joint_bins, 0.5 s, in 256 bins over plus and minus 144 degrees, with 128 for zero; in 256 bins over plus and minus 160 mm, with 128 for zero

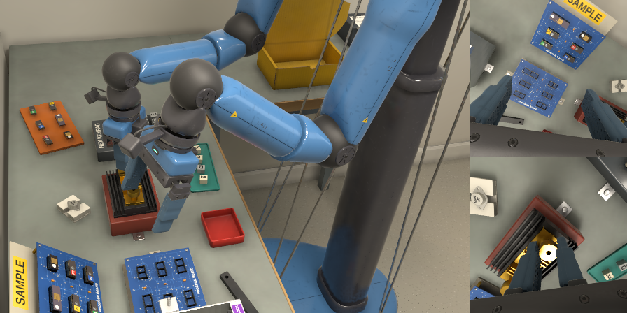R joints -23 19 78 0 -98 -117, 516 -26 99, 0 0 -100, -63 -78 0, 24. L joints 9 11 118 2 -109 -169, 525 282 257, 34 3 -94, 31 -95 9, 94. Torso joints 761. Base. Camera 633 949 895, -28 -73 -62, -95 29 8

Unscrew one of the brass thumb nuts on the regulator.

128 128 128 128 128 87 107 128 128 128 128 128 128 255 128 128 128 128
